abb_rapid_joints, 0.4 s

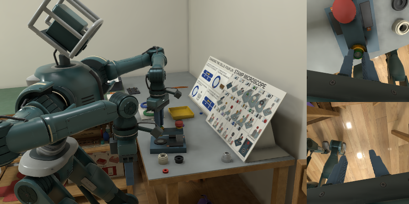R joints 131 76 -121 126 -78 92 29, 342 -321 149, 0 -1 -100, 31 -95 1, 47. L joints 101 41 -96 125 -83 86 -115, 349 122 110, 0 0 -100, -32 -95 0, 19. Torso joints 298. Base. Camera 566 -1007 616, -19 92 -33, 98 19 -5
T_ROB_R: MoveAbsJ [130.8,76.3,-121.2,125.8,-77.7,92.3,29.2], vmax, fine, tool0;
T_ROB_R: g_MoveTo 47.3;
T_ROB_L: MoveAbsJ [100.6,40.9,-96.0,124.7,-83.0,86.3,-115.4], vmax, fine, tool0;
T_ROB_L: g_MoveTo 18.7;
Set_torso [297.5];
Set_base [0.0,0.0,0.0];

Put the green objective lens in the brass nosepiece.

T_ROB_L: MoveAbsJ [100.4,41.0,-96.1,124.8,-83.2,86.3,-115.5], vmax, fine, tool0;
T_ROB_L: g_MoveTo 28.7;
Set_base [0.0,0.2,0.0];
